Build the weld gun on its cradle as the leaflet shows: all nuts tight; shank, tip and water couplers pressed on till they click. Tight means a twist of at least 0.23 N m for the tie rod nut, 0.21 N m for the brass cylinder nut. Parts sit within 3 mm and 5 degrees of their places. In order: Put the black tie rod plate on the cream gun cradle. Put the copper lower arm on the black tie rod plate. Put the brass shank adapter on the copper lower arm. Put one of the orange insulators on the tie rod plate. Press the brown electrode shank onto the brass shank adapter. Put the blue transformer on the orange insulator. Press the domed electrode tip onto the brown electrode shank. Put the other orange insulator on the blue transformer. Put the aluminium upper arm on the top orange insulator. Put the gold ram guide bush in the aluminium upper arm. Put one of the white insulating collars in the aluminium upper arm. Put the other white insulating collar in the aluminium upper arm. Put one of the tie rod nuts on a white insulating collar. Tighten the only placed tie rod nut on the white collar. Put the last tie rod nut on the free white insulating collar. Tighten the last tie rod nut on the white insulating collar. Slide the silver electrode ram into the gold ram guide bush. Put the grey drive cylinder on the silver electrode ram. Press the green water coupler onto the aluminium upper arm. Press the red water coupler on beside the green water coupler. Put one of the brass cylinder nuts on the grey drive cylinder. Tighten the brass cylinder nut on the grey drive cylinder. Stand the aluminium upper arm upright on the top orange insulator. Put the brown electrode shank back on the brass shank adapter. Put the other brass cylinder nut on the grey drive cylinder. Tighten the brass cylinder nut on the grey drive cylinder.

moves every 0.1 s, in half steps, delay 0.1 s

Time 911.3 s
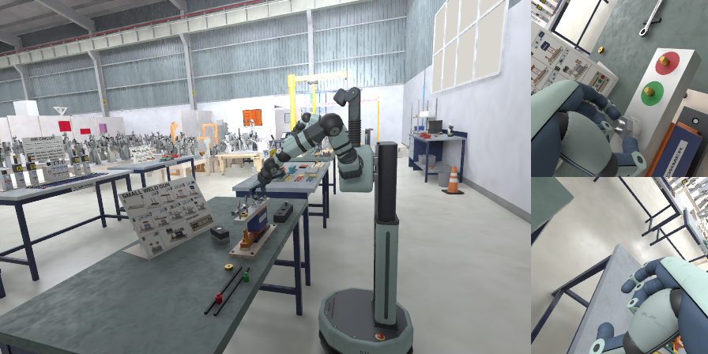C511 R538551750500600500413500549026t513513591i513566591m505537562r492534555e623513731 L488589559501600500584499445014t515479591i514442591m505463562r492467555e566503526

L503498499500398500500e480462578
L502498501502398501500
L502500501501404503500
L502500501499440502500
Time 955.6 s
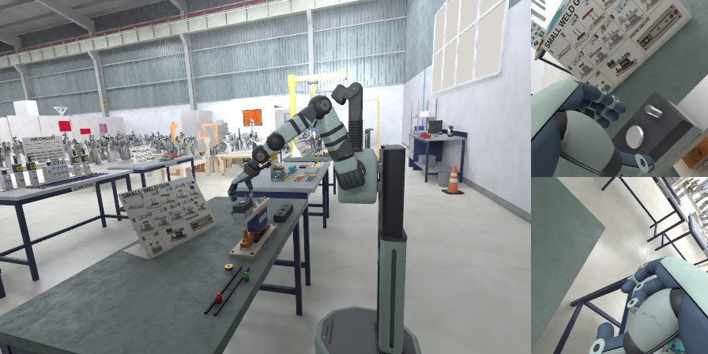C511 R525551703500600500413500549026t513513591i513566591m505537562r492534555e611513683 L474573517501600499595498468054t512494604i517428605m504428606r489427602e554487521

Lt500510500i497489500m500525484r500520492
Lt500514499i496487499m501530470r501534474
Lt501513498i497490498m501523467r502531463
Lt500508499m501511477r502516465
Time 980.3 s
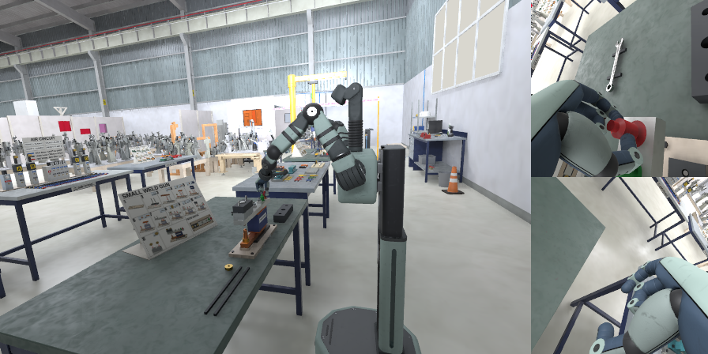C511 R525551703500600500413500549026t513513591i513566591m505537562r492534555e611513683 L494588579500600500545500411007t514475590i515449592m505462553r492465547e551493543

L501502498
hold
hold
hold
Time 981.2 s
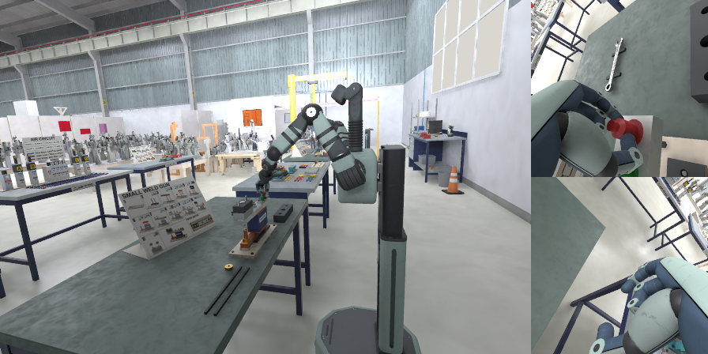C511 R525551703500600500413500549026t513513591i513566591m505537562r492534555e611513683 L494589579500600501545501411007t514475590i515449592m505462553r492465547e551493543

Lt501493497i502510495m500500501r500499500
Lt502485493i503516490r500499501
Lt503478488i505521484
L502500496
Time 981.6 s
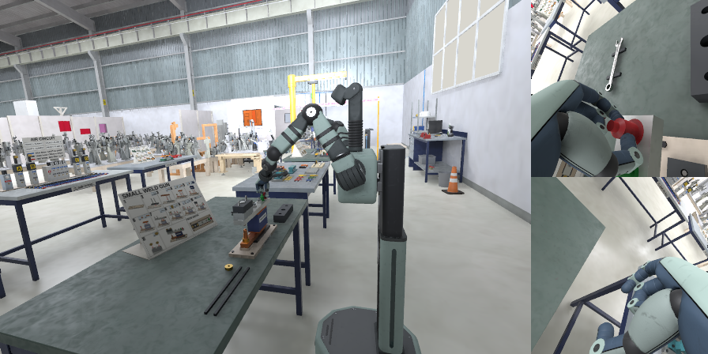C511 R525551703500600500413500549026t513513591i513566591m505537562r492534555e611513683 L494589579500600500545501411007t514475590i515449592m505462553r492464547e550493543

L502506496t504478488i504522484r500500499
L502510496m500500499
L502512496
L502516496
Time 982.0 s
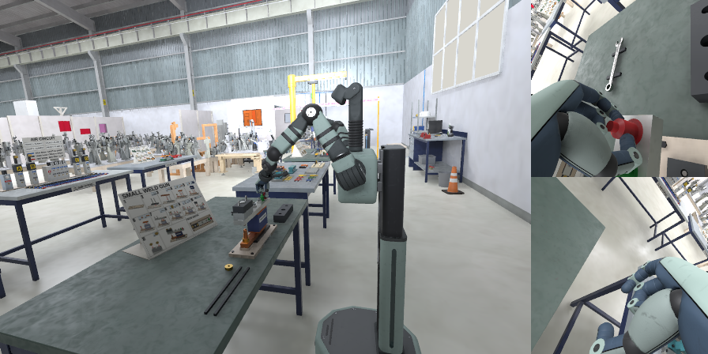C511 R526551703500600500413500549026t513513591i513566591m505537562r492534555e611513683 L494590579499600501545501411007t514475590i515449592m505462553r492464547e550493543

L502518496
L502520496
hold
Lt504478487i505522485
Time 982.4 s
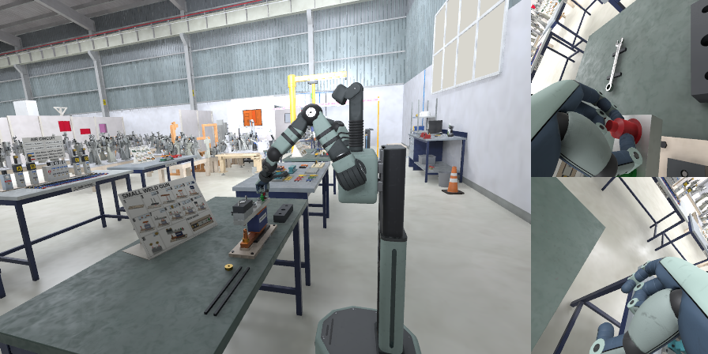C511 R526551703500600500413500549026t513513591i513566591m505537562r492534555e610513683 L494590579499600501545502411007t514475590i515449591m505462553r492464547e550493543

hold
hold
L500510496
L500504496
L500498496
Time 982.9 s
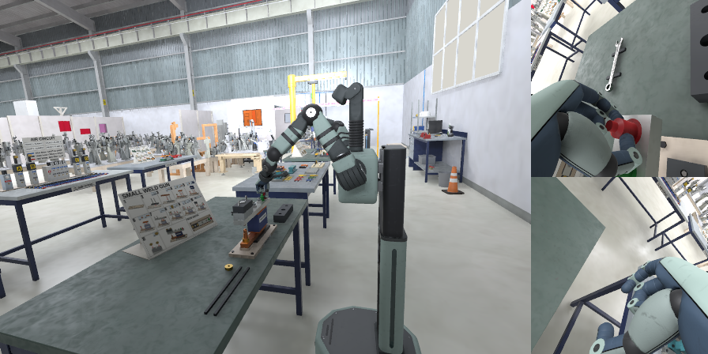C511 R526551703500600500413500549026t513513591i513566591m505537562r492534555e610513683 L494590579499600501545501411007t514475590i515449592m505462553r492464547e550494543

L502494496
hold
hold
L502494496t503482490i504518488
Lt501494497i501507497
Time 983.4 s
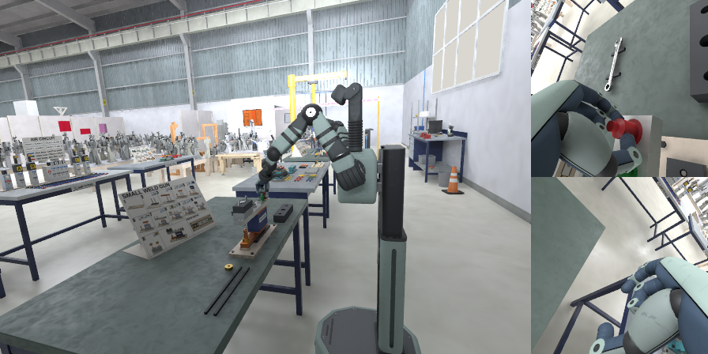C511 R525551703500600500413500549026t513513591i513566591m505537562r492534555e611513683 L494590579500600500545500411007t514474591i515449592m505462553r492464547e550493543

Lt500501500i500500499
L502494496i500499500
Lt500501500
L502494496t500501499i500500499
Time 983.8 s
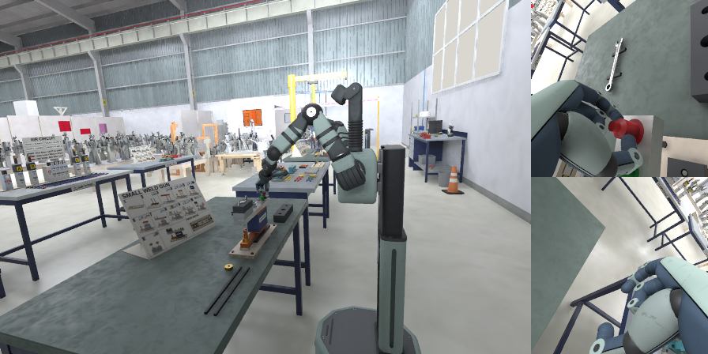C511 R525551703500600500413500549026t513513591i513566591m505537562r492534555e611513683 L494589579499600500545501411009t514476591i515447593m505462553r492464547e551493543

L502476496t500504499i500498499
L502456496t499507500i499493499m500501503r500501502
L505440496t500504500m500500505r500502505
L505434496t500501500i499497500m500500505r500502506
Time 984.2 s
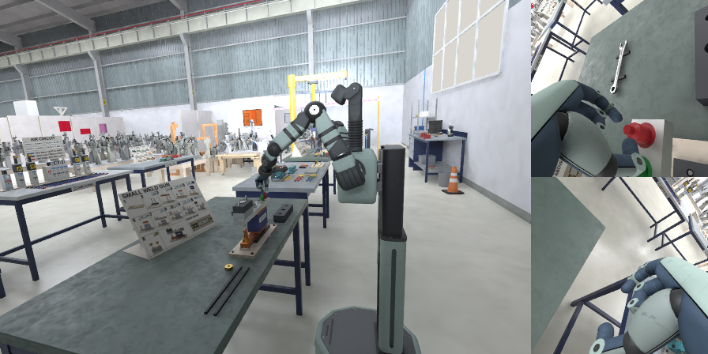C511 R525551703500600500413500549026t513513591i513566591m505537562r492534555e611513683 L494582579500600501545501411016t513481591i514442592m505463554r492465548e554491542

L502456496m500500505r500501505
Lt500499500i500501500m500501504r500500504
Lm500501504
hold
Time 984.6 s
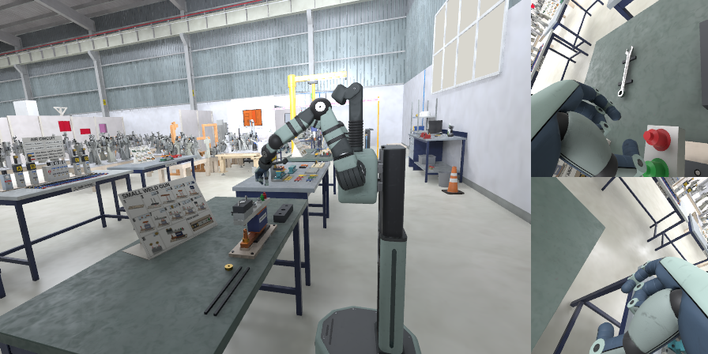C511 R526551703500600500413500549026t513513591i513566591m505537562r492534555e611513683 L494575579499600501545501411016t514481590i514441592m505463560r492466555e558488539

hold
L504498497
hold
L504498497
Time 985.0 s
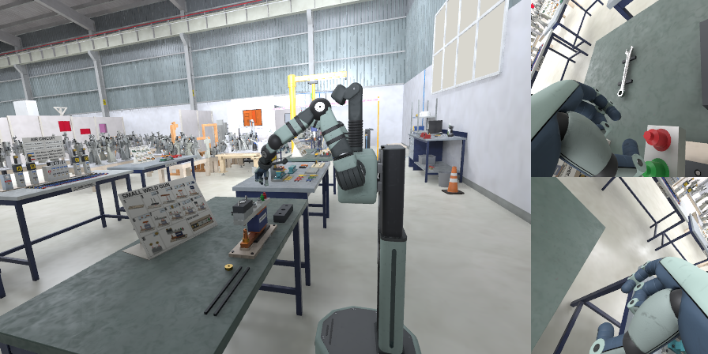C511 R525551703500600500413500549026t513513591i513566591m505537562r492534555e611513683 L494575579500600501545501411016t514481591i514441592m505464562r492466555e558488539

hold
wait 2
Lt501500501i500499502m500500501
Lt501504507i500493508m499499510
Lt500515513i501482513m499492527
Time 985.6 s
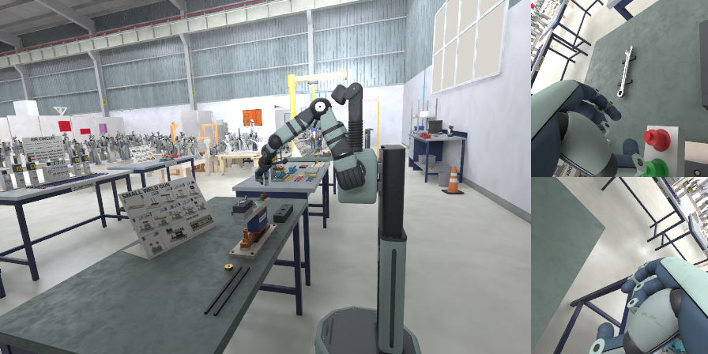C511 R525551703500600500413500549026t513513591i513566591m505537562r492534555e611513683 L494575579500600501545501411016t514481591i514440593m505464563r492466555e559488539

Lt501524512i504475510m499468539
Lt499524505i505482504m501450530
Li504490499m501462514
Lt498507499i503496499m501476502
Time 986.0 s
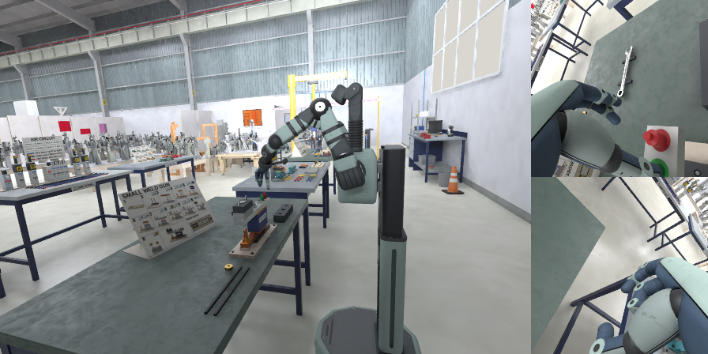C511 R525551703500600500413500549026t513513591i513566591m505537562r492534555e611513683 L494575579500600501545501411074t514506604i518414605m505426605r492466555e558488539

Lt499503499m500490499
Lm500494500
Lm500498500
B502499498
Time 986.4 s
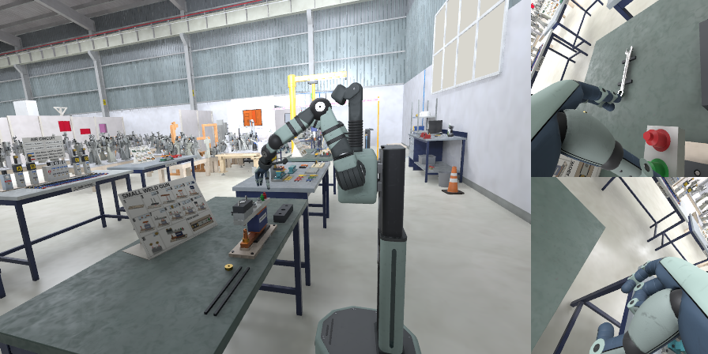C511 R525551703500600500413500549026t513513591i513566591m505537562r492534555e611513683 L494575579500600501545501411081t513511603i520411604m505411605r492466555e558488539

B509498493
B519495485
B528492476
B537489469
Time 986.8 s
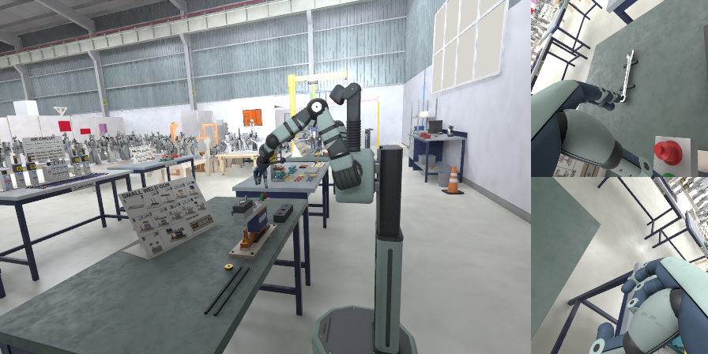C511 R526550708500600500415500552026t513513591i513566591m505537562r492534555e609513685 L491574585499600501542501409081t513511603i520411604m505410605r492466555e554488543

B544487464
B548486460
B550485457
B552484456
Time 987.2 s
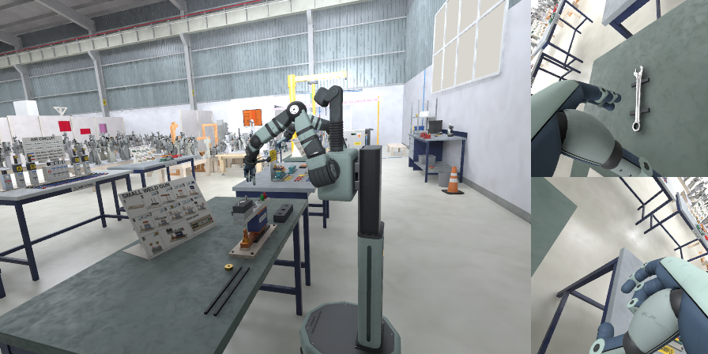C511 R525551730500600500421500561026t513513591i513566591m505537562r492534555e606513696 L476575612500600501532501405081t513511603i520411604m505410605r492466555e536488560

B551484457
B548485460
B544487463
B537489468
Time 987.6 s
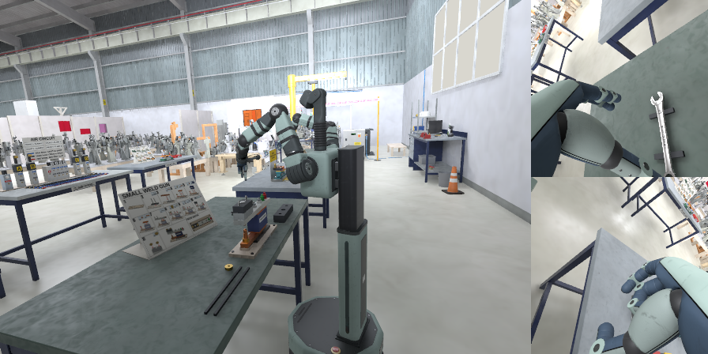C511 R528551754500600499429500571026t513513591i513566591m505537562r492534555e605513710 L465575643500600500520500402081t513511603i520411604m505410605r492466555e518488584

B529491475
B521494483
B511497491
hold
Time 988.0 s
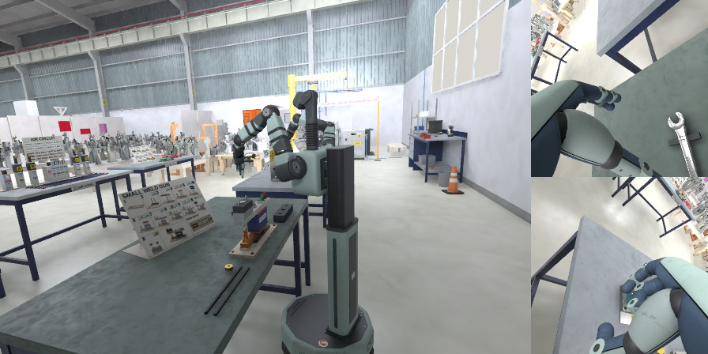C511 R531551766500600499435500576026t513513591i513566591m505537562r492534555e605513718 L460575660500600500513500401081t513511603i520411604m505410605r492466555e509488600

hold
hold
hold
hold
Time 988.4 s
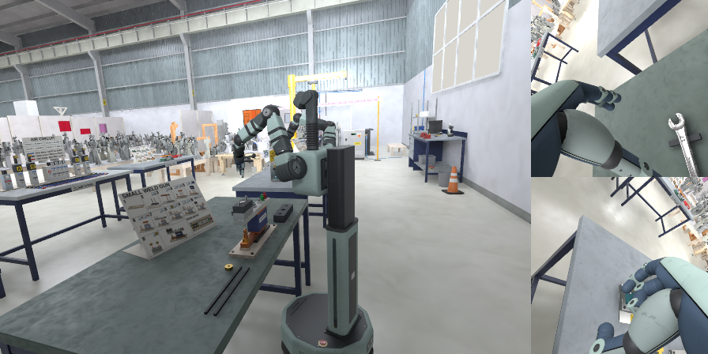C511 R532550765500600500435500576026t513513591i513566591m505537562r492534555e605513718 L461575659500600501513501401081t513511603i520411604m505410605r492466555e508488601

hold
hold
hold
L472516484500484500500t500496502i500502501m500502500
